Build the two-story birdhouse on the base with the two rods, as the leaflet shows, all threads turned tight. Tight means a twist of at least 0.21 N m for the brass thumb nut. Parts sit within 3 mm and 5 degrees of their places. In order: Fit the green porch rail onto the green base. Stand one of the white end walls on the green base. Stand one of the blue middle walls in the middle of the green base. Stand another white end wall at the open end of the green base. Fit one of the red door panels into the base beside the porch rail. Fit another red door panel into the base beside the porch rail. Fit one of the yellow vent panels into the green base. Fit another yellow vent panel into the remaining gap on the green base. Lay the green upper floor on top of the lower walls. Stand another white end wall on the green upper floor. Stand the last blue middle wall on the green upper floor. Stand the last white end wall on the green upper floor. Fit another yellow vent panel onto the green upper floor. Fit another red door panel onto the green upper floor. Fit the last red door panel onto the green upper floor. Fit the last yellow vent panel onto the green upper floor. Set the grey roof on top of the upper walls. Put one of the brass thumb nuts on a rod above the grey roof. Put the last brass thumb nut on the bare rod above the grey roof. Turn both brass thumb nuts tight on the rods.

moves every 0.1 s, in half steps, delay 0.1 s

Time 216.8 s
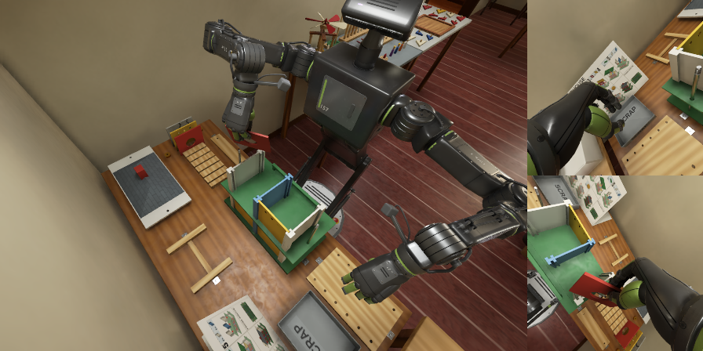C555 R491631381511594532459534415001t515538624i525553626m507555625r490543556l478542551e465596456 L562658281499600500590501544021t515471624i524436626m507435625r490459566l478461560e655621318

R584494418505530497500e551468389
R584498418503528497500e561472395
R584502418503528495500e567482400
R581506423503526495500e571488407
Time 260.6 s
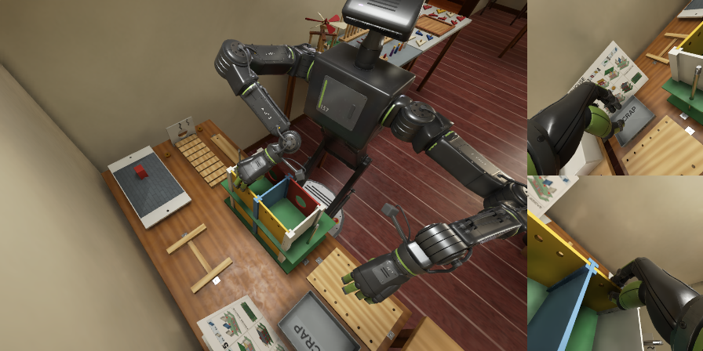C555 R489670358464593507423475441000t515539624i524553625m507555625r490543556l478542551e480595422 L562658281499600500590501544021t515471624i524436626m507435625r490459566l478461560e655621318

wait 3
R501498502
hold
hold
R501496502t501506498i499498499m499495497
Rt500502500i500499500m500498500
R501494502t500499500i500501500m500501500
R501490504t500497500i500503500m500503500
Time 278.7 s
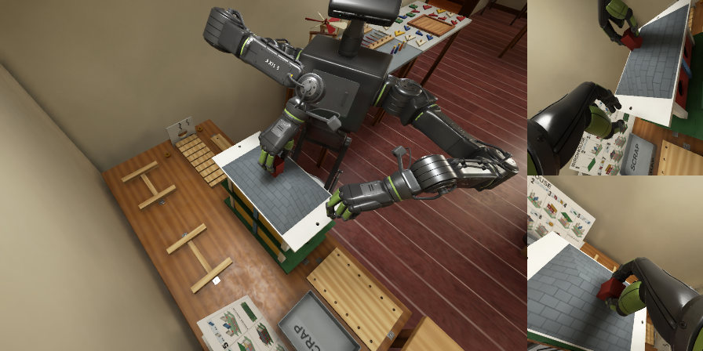C555 R513634355499600499422499437027t515526624i523567625m506568626r490543556l478542551e475575422 L554638317481596481598517489021t515471624i524436626m507435625r490459566l478461560e653620346

R499504504
R499504504
R499506502
R499510502
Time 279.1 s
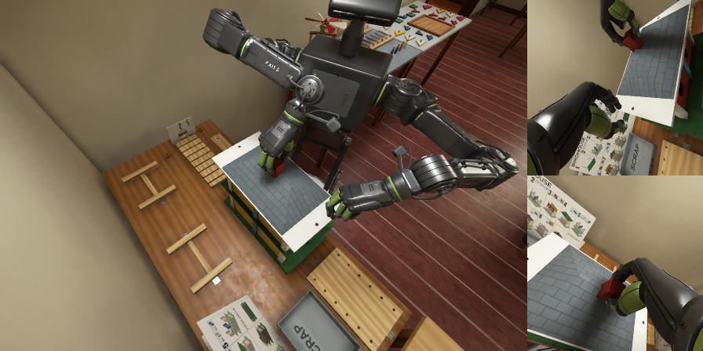C555 R513636355499600498422498437026t515526624i523567625m506568625r490543556l478542551e474576422 L554638317481596481598517489021t515471624i524436626m507435625r490459566l478461560e653620346

hold
R499512504
hold
hold
R499498504
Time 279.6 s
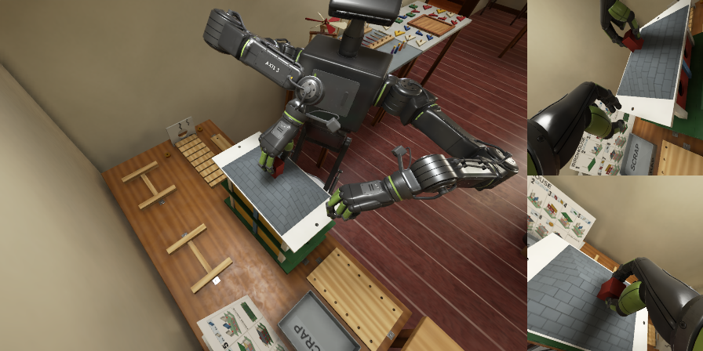C555 R513636355499600498422498437026t515526624i523567625m506567625r490543556l478542551e474576422 L554638317481596481598517489021t515471624i524436626m507435625r490459566l478461560e653620345

R499486504
R499482504e505490505
R499480504e503490505
Re502494501
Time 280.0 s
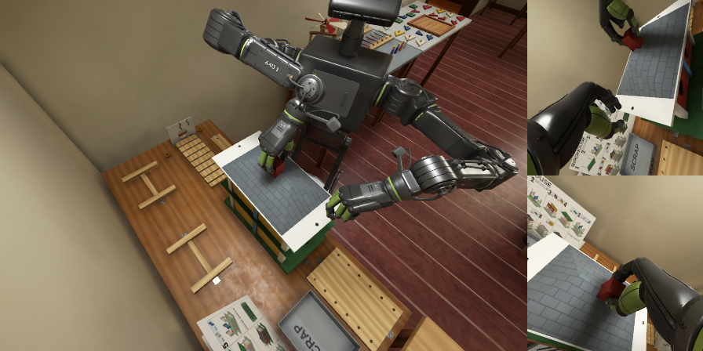C555 R513635355499600499422499437026t515526624i523567625m506568625r490543556l478542551e475575422 L554638317482596481598517489021t515471624i524436626m507435625r490459566l478461560e653620345

hold
hold
R499494502
hold
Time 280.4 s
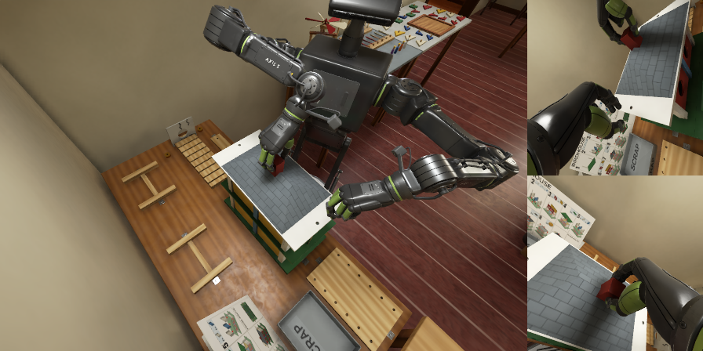C555 R513634355499600499422499437026t515526624i523567625m506568625r490543556l478542551e475574423 L554638317481596481598517489021t515471624i524436626m507435625r490459566l478461560e653620346

hold
hold
hold
R501492504500498500500
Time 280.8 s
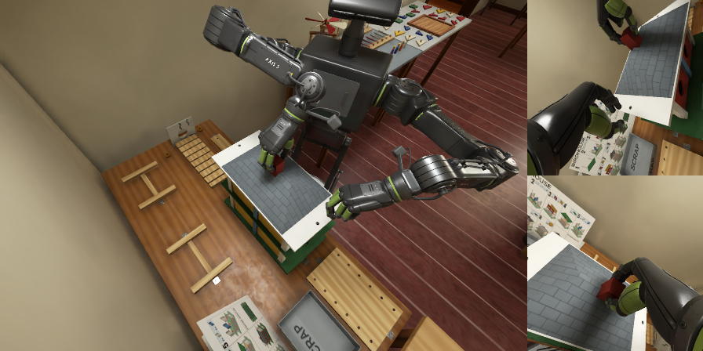C555 R513634355499600499422499437026t515526624i523567625m506568625r490543556l478542551e475574423 L554638317481596481598517489021t515471624i524436626m507435625r490459566l478461560e653620346

hold
R499492504498498499500
hold
hold
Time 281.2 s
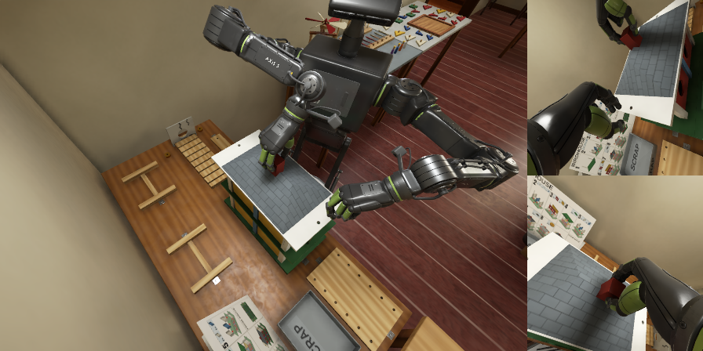C555 R513633355499600499423499436026t515526624i523567625m506568625r490543556l478542551e475574423 L554638317481596481598517489021t515471624i524436626m507435625r490459566l478461560e653620346

R499494504
R499494504500498500500
hold
hold
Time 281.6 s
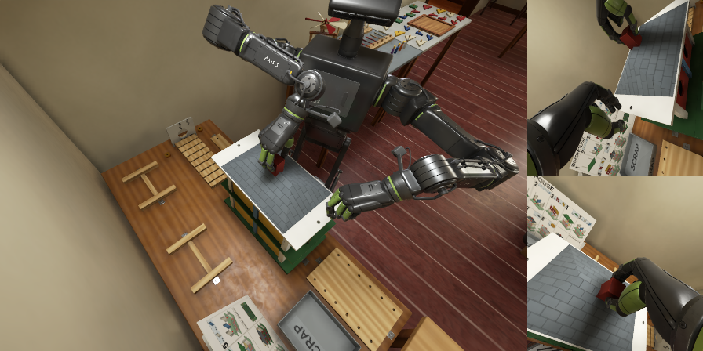C555 R513633355500600498424499436026t515526624i523567625m506568625r490543556l478542551e474574424 L554638317481596481598517489021t515471624i524436626m507435625r490459566l478461560e653620346

hold
hold
hold
R499496502500502500500
R499500502
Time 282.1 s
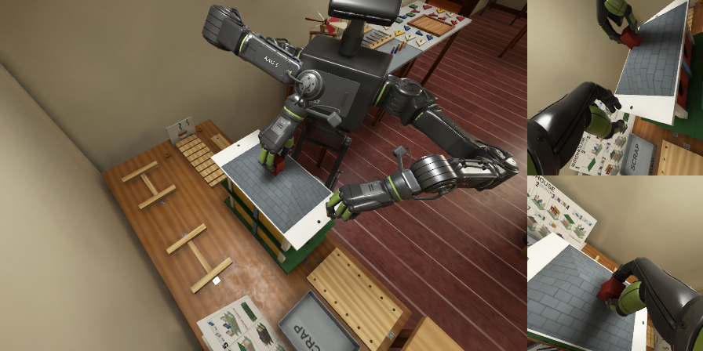C555 R513633355500600498424499435026t515526624i523567625m506568625r490543556l478542551e474574424 L554638317481596481598517489021t515471624i524436626m507435625r490459566l478461560e653620346

R501502502
R501504504t501521494
R499504504
R499504504
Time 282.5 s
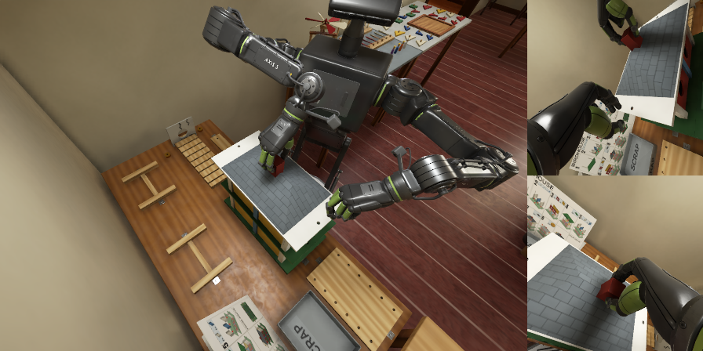C555 R513634355500600498423499436027t515526624i523567625m506568625r490543556l478542551e474575423 L554638317481596481598517489021t515471624i524436626m507435625r490459566l478461560e653620346

R499504504
R499504504
R499504502
R499504502
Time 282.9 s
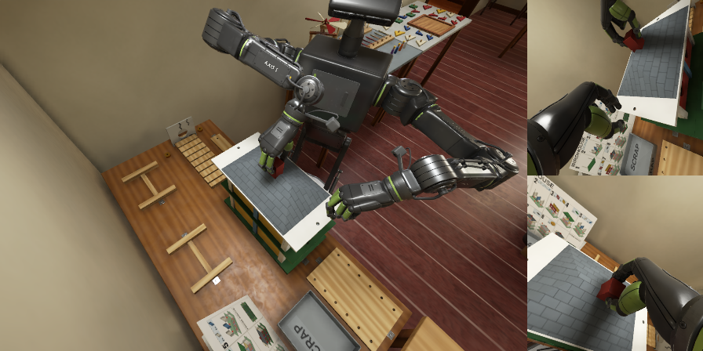C555 R513636355500600498423499436027t515526624i523567625m506567625r490543556l478542551e474576422 L554638317481596481598517489021t515471624i524436626m507435625r490459566l478461560e653620346

R501502504
hold
R499496504
hold
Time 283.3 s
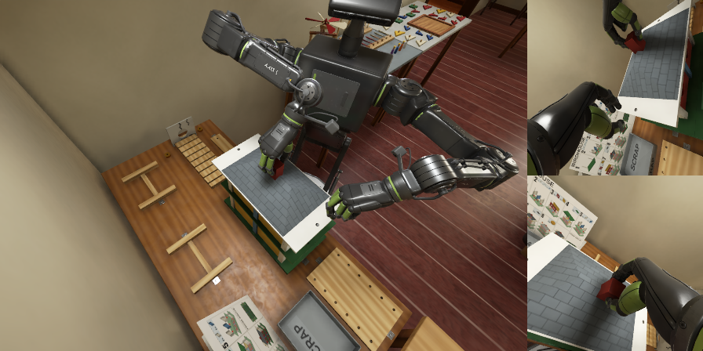C555 R513638355500600498423499436027t515526624i523567625m506567625r490543556l478542551e474576422 L554638317481596481598517489021t515471624i524436626m507435625r490459566l478461560e653620346

hold
hold
R499496502
R497498503
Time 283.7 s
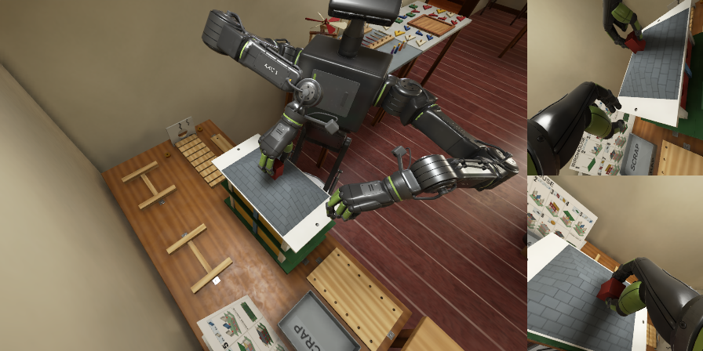C555 R513638355500600498423499436027t515526624i523567625m506567625r490543556l478542551e474576422 L554638317481596481598517489021t515471624i524436626m507435625r490459566l478461560e653620346

R499502502
R499504504
R499506504
R499508502
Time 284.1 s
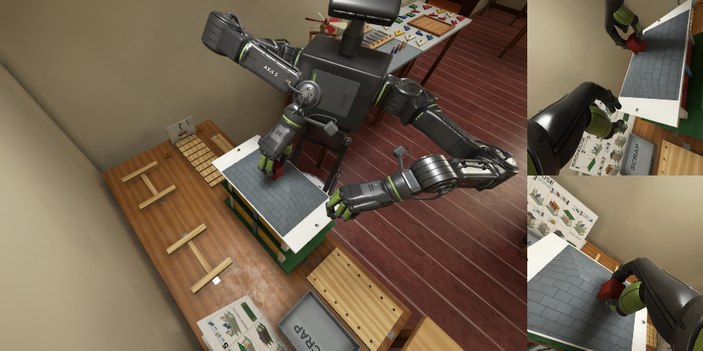C555 R513640355500600498423499436027t515526624i523567625m506567625r490543556l478542551e474577422 L554638317481596481598517489021t515471624i524436626m507435625r490459566l478461560e653620346

R499508504
R499508504
R499510504
hold
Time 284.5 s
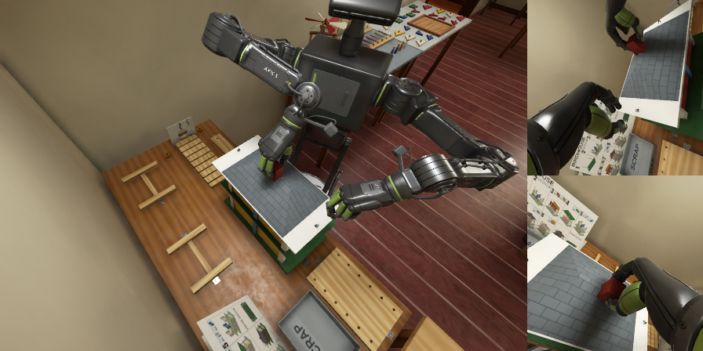C555 R513640355500600497423498436026t514526624i523567625m506567625r490543556l478542551e473578421 L554638317481596481598517489021t515471624i524436626m507435625r490459566l478461560e653620346

hold
R497504505
R495498505
R495496505
R493494506
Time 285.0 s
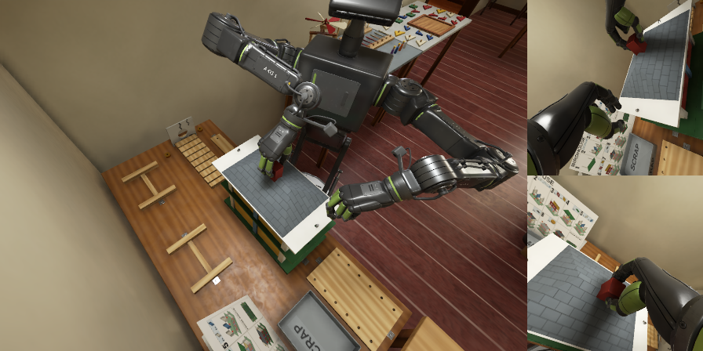C555 R513640355500600498423499436026t515526624i523567625m506567625r490543556l478542551e473578421 L554638317481596481598517489021t515471624i524436626m507435625r490459566l478461560e653620345

R497496505
R502496506
R503496505
R505498505
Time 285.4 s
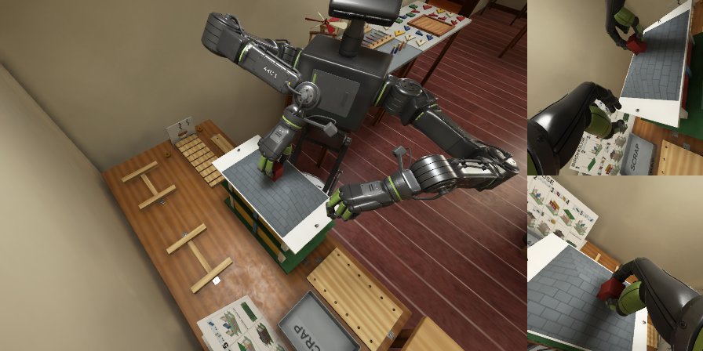C555 R513640355500600498423499436027t515526624i523567625m507567625r490543556l478542551e473578421 L554638317481596481598517489021t515471624i524436626m507435625r490459566l478461560e653620346

R501498504
R497500503
R495502503
R495502503
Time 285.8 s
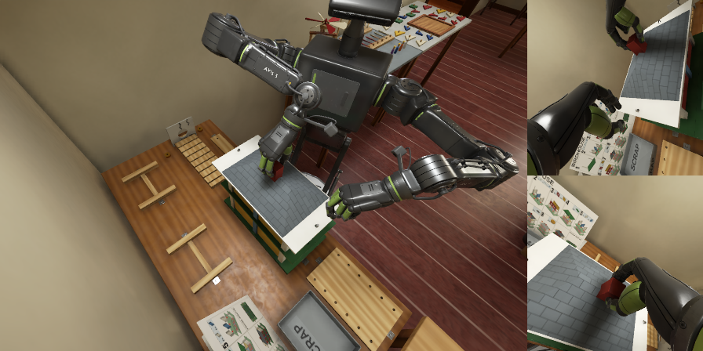C555 R513640355500600498423498436027t515526624i523567625m506567625r490543556l478542551e473578421 L554638317481596481598517489021t515471624i524436626m507435625r490459566l478461560e653620346

R497504505e504500499
R499508504e505500497
R499510504e503504495
Re500506494
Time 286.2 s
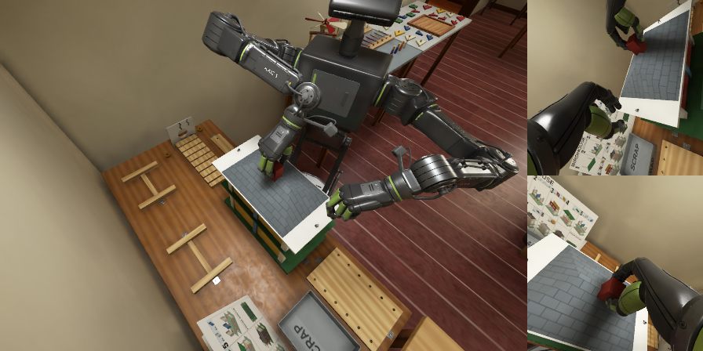C555 R513640355500600498423498436026t515526624i523567625m506567625r490543556l478542551e474577421 L554638317481596481598517489021t515471624i524436626m507435625r490459566l478461560e653620346

hold
hold
R499510504
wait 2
R498506507
R498500507
R498498509
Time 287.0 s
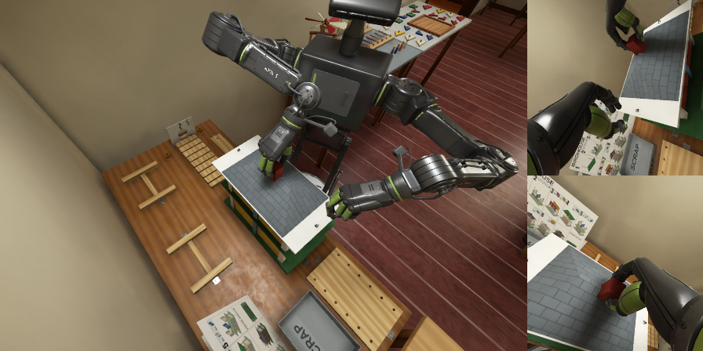C555 R513640355500600498423498436026t515526624i523567625m506567625r490543556l478542551e473578421 L554638317481596481598517489021t515471624i524436626m507435625r490459566l478461560e653620345

R498498509
R498498507
R497498503
R496500499
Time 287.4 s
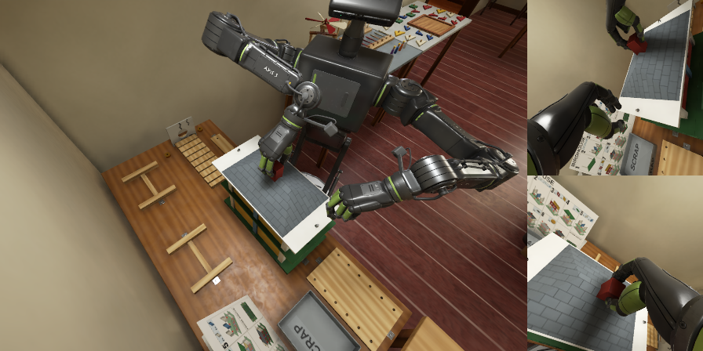C555 R513640355500600498423499436026t515526624i523567625m507567625r490543556l478542551e473577422 L554638317481596481598517489021t515471624i524436626m507435625r490459566l478461560e653620346

R497500497
R499502502
R500502506
R500504508
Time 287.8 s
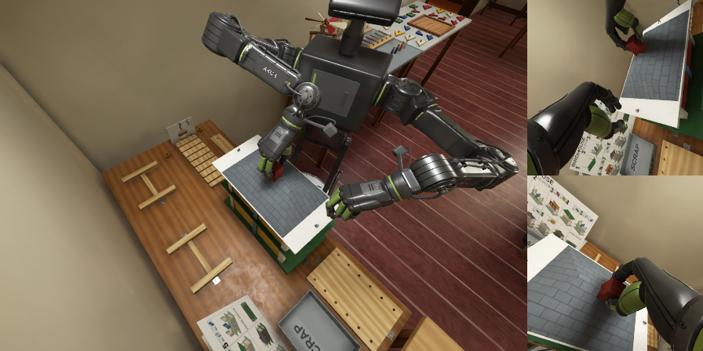C555 R513640355500600498423499436026t515526624i523567625m506567625r490543556l478542551e473578421 L554638317481596481598517489021t515471624i524436626m507435625r490459566l478461560e653620346

R498504509
R498506507
R497508503
R497510503
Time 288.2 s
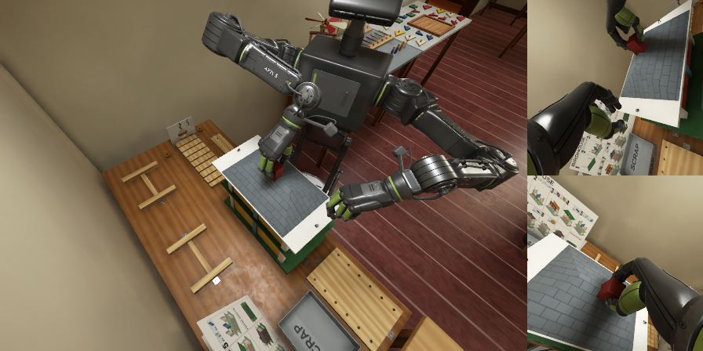C555 R513640355500600498423498436026t515526624i523567625m506567625r490543556l478542551e473578421 L554638317481596481598517489021t515471624i524436626m507435625r490459566l478461560e653620346

hold
R499510504
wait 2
R497502505
R495496505
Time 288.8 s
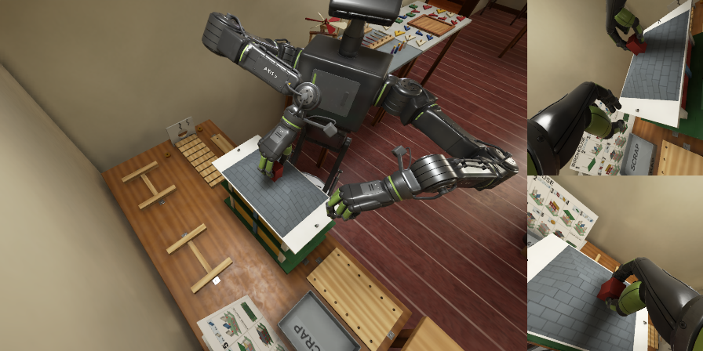C555 R513640355500600498423498436026t515526624i523567625m506567625r490543556l478542551e473578421 L554638317481596481598517489021t515471624i524436626m507435625r490459566l478461560e653620345

R493494504
R493492506
R498492507
R502494506
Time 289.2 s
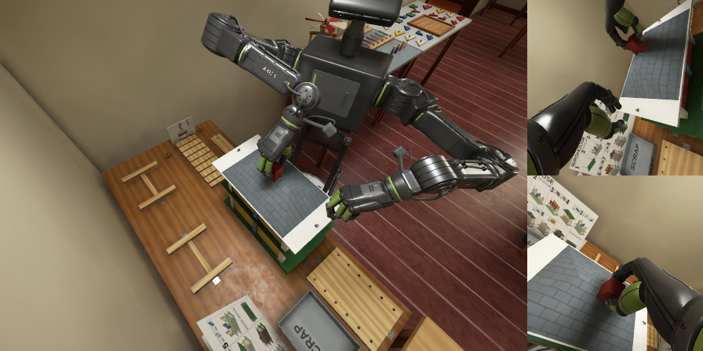C555 R512640355500600499423499436027t515526624i523567625m507567625r490543556l478542551e473578422 L554638317481596481598517489021t515471624i524436626m507435625r490459566l478461560e653620345

R505494505
R507496502
R501496502
R495498503
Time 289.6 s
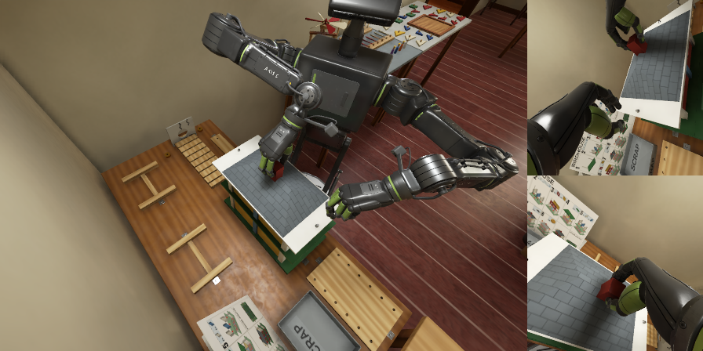C555 R513640355500600498423499436027t515526624i523567625m506567625r490543556l478542551e474578421 L554638317481596481598517489021t515471624i524436626m507435625r490459566l478461560e653620346

R493496504500500500500
R495498503
R497500505
R501504504e505498497
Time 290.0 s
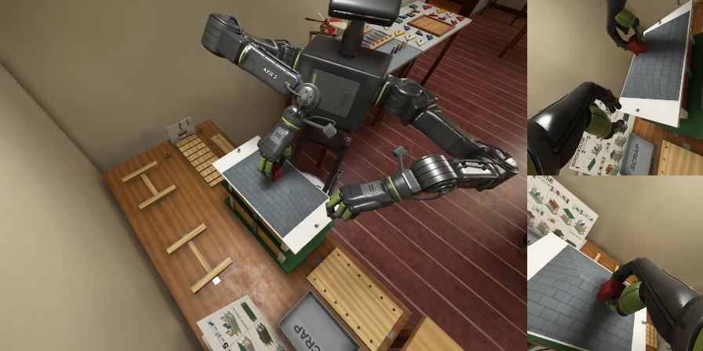C555 R513641355500600499423499436027t515526624i523567625m506567625r490543556l478542551e473578421 L554638317481596481598517489021t515471624i524436626m507435625r490459566l478461560e653620346

R499504504
R499502504
Rt502523493i500490497
hold
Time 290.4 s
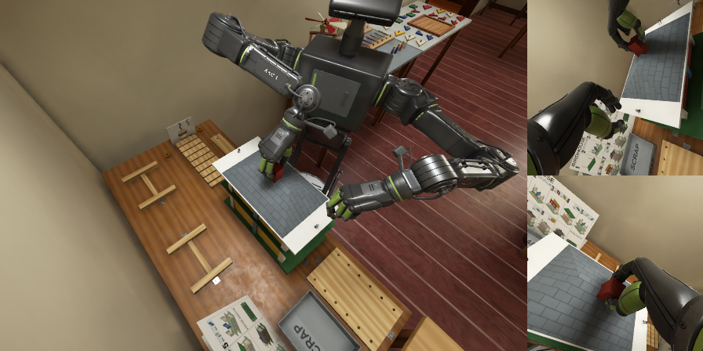C555 R513642355500600498423499436027t515525624i523567625m506567625r490543556l478542551e474578421 L554638317481596481598517489021t515471624i524436626m507435625r490459566l478461560e653620346

hold
R497500503t501512497i499496499m499495498
Rt499500500i499500500m499500500
R497498503t500498500i499502500m500502500
R497494503t500497500i500504500m501504500
R499480504t500493500i500510500m501510500r500499502l500499501
R499464504t500493500m500509500r500500504l501498505
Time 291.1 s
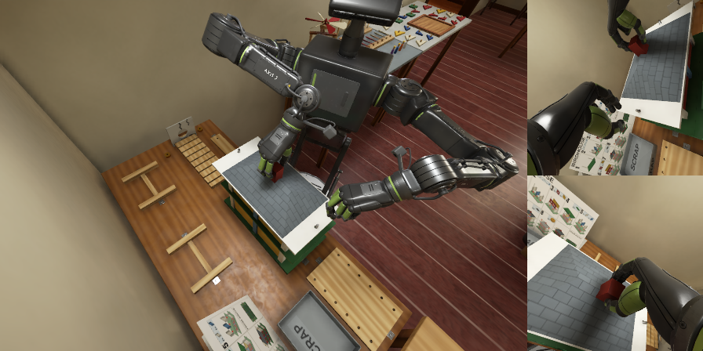C555 R513642355500600499423499436032t515521624i523568625m506569625r490543556l478542551e473578421 L554638317481596481598517489021t515471624i524436626m507435625r490459566l478461560e653620345

R499456504t500495500r500499505l500499503
R495460505t500499500r500499503l501498505
R479474516500502500500r500497504l501499504
R458488528500506500500r500499504l501499503
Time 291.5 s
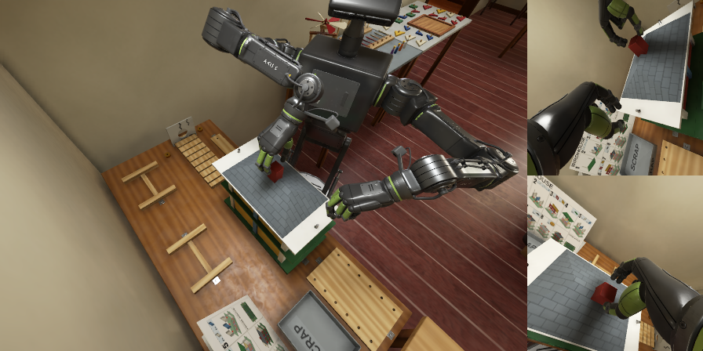C555 R512634355500600499423499436047t515515624i524577625m506578625r490542561l478540555e474575423 L554638317481596481598517489021t515471624i524436626m507435625r490459566l478461560e653620346

R430504547500510500500r500499503l500500502e456504551
R407514562500514500500r500500502e444510569
R396520569500518500500r500500502e439522576
R396528569500520500500e442532577
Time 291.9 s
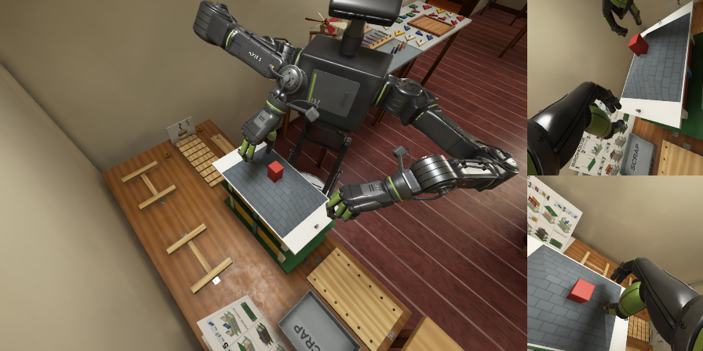C555 R498634364499600499419499442046t515516624i524577625m506578625r490540565l478539559e464576435 L554638317481596481598517489021t515471624i524436626m507435625r490459566l478461560e653620345

R399536566500520500500e448538576
R401542563501522502500e453542572
R404552560502526501500e460546566
R406560560502528499500e467550563
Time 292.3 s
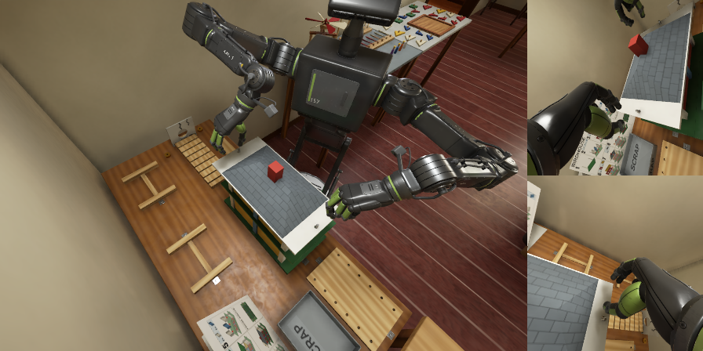C555 R476642378499600498411499455046t515516624i524577625m506578625r490540566l478539559e452584452 L554638317481596481598517489021t515471624i524436626m507435625r490459566l478461560e653620346

R411568556500532500500e471552553
R415576553500536500500e478550541
R419582546500540500500e484546527
R422586543501546502500e487542514
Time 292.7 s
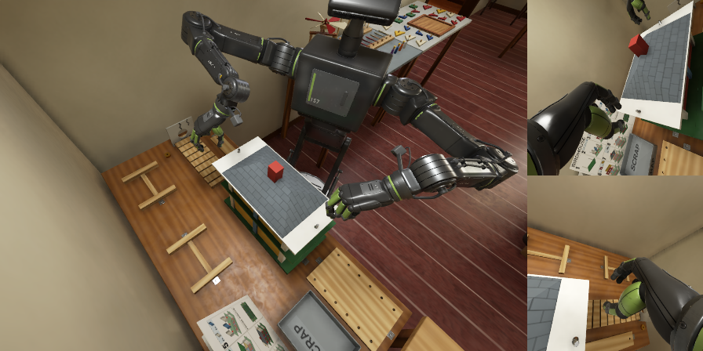C555 R456657390500600499403499477046t515516624i524577625m506578625r490540566l478539559e446595465 L554638317481596481598517489021t515471624i524436626m507435625r490459566l478461560e653620346

R424586541501556502500e489548497
R425584538501566502500e489552488
R424582541500570500500e493542483
R423576547500568500500
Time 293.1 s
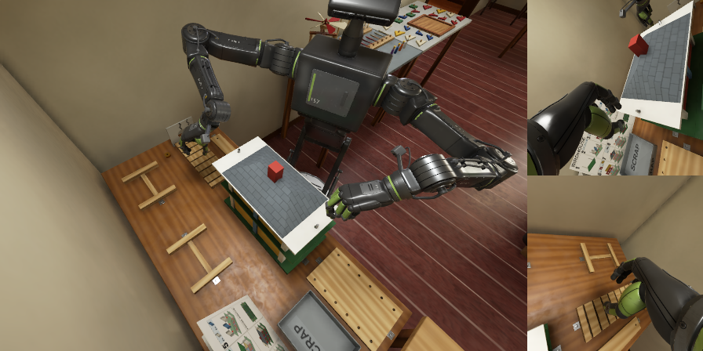C555 R439676399499600500402499519046t515516624i524577625m506578625r490540566l478539559e443606466 L554638317482596481598517489021t515471624i524436626m507435625r490459566l478461560e653620346

R422568556501560502500
R418564565499554502500e495540514
R417560571498546501500e496540524
R416558574500540500500
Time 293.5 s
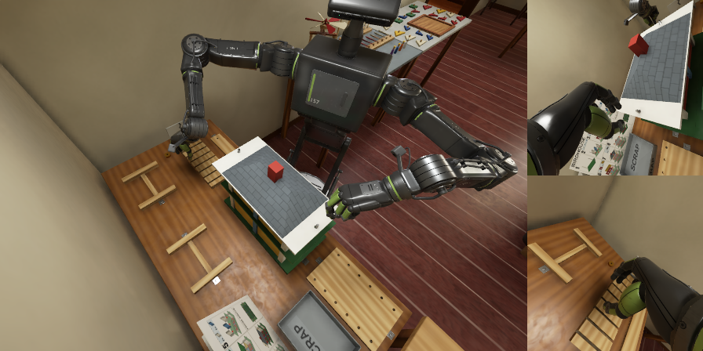C555 R421692411499600500421499561046t515516624i524577625m506578625r490540566l478539559e442614466 L554638317482596481598517489021t515471624i524436626m507435625r490459566l478461560e653620346

R418558573500534500500
R420558575498530501500
R421556577499528502500
R424552574501526502500
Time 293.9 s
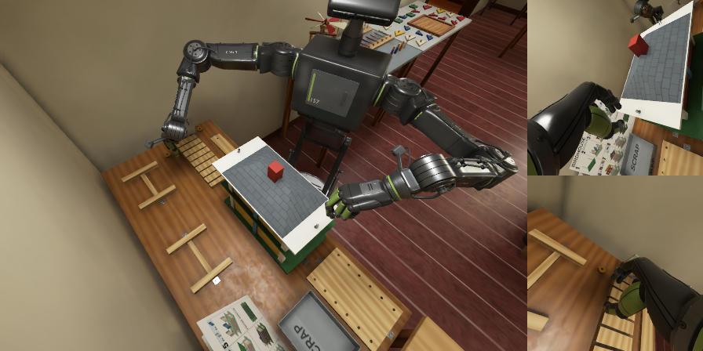C555 R403706427499600499440500580046t515516624i524577625m506578625r490540566l478539559e442621470 L553638317482596481598517489021t515471624i524436626m507435625r490459566l478461560e653620346

R436546562501522502500e500526477
R449538549499516502500
R467524531499510502500
R483514521500506500500
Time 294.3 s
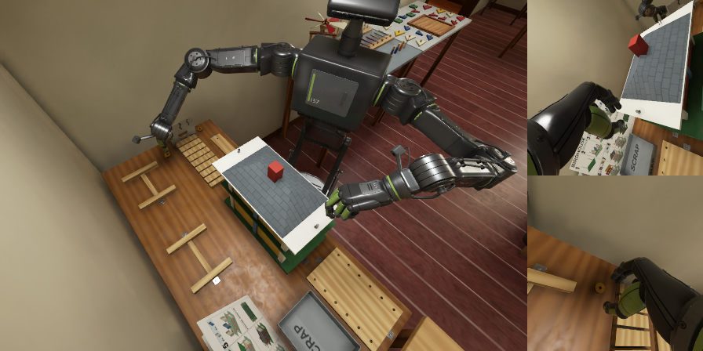C555 R389716439499600500453500588046t515516624i524577625m506578625r490540566l478539559e442626468 L553638318482596481598517489021t515471624i524436626m507435625r490459566l478461560e653620346

R494506510
R499502504
R501500502501500502500
hold
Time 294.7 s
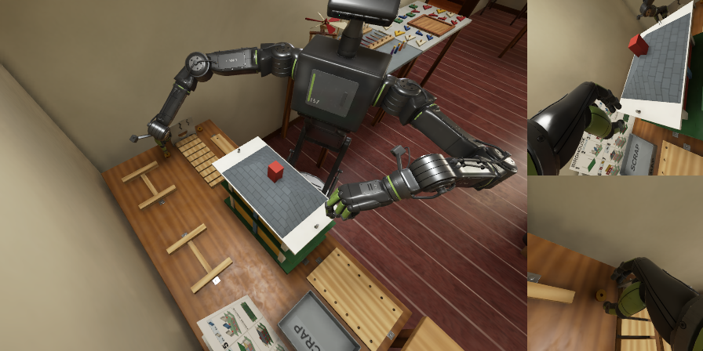C555 R385720443499600499457500590046t515516624i524577625m506578625r490540566l478539559e443629467 L553638318482596481598517489021t515471624i524436626m507435625r490459566l478461560e653620346

hold
hold
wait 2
R506496498
hold
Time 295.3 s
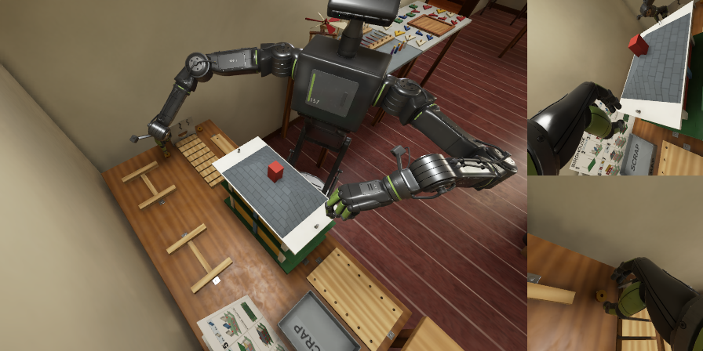C555 R385720443498600499457500590046t515516624i524577625m506578625r490540566l478539559e443629466 L553638318482596481598517489021t515471624i524436626m507435625r490459566l478461560e653620346

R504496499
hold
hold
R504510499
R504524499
